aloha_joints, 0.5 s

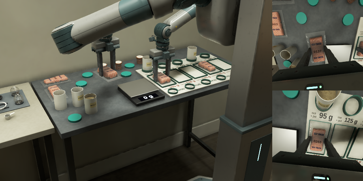R joints 71 7 -111 98 -114 71 -81, 453 59 25, 0 0 -100, 1 -100 0, 63. L joints 44 60 -61 116 65 -88 59, 489 357 114, 0 0 -100, 13 -99 0, 55. Torso joints 895. Base. Camera -828 911 761, 78 -42 -47, -48 -88 -1
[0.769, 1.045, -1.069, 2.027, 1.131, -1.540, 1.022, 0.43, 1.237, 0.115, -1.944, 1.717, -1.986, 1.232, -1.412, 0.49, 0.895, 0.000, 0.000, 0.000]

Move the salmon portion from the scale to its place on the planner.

[0.727, 0.886, -1.169, 2.203, 0.993, -1.630, 1.216, 0.23, 1.310, 0.137, -1.899, 1.809, -1.925, 1.287, -1.383, 0.49, 0.895, 0.000, 0.000, 0.000]
